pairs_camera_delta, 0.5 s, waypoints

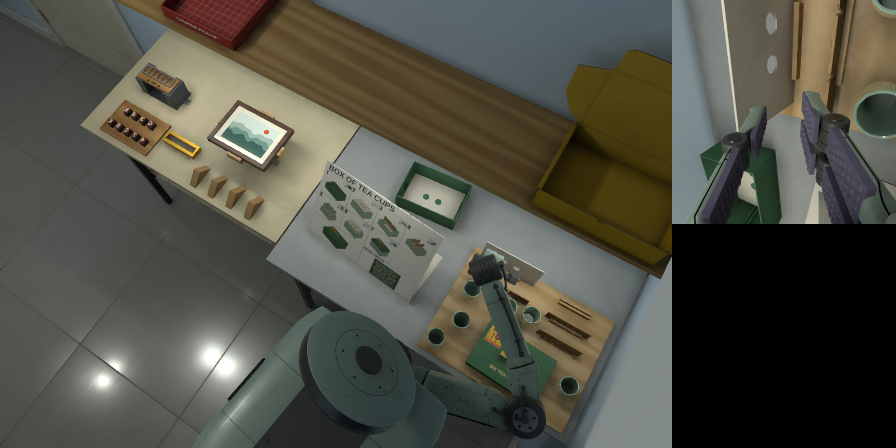R 455 114 1670, 31 -1 95, -45 88 16, 30. Base. Camera 1763, -7 -39 -92

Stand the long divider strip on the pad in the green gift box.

position x=+23 y=+69 z=-1 rotation rx=+2.0 ry=+0.9 rz=+0.0 | base forward=+0 left=+0 turn_left=+0.0
